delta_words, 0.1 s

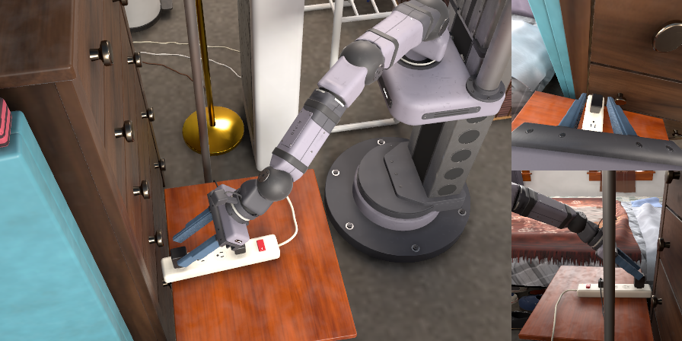R -180 1171 649, -73 66 -17, -24 -1 97, 50. Camera 1746, -1 81 59, 100 2 0

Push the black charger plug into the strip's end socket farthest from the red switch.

R right 19 up 27 away 5 tipaway 0
